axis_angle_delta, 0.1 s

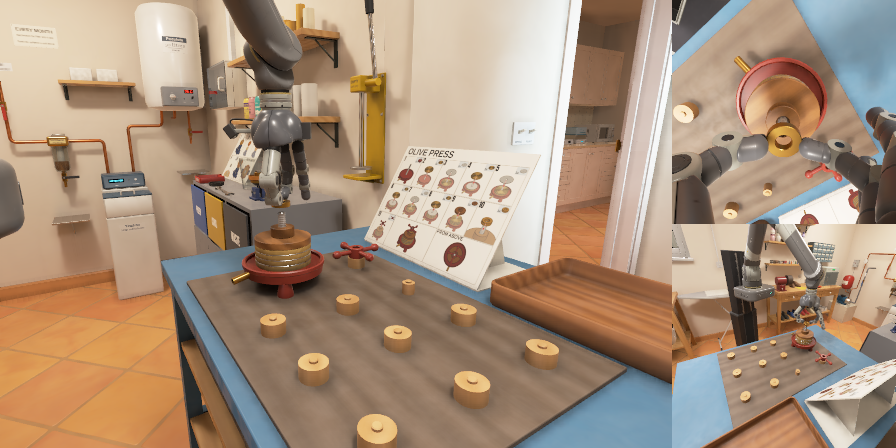R 580 -52 180, 2 1 -100, 88 47 2, 29, tips 0 -28 158, 30 94 176, 0 25 159, -30 98 175. Base. Camera 21 -589 324, 79 57 -24, 58 -81 -1

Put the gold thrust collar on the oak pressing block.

position: 0.0 0.0 -0.8; gripper: 1.4; thumb: 0.0 0.5 -0.2; index: 0.0 0.0 0.0; middle: 0.0 -0.6 -0.3; ring: 0.0 0.0 0.0
base: 0.0 0.0 0.0
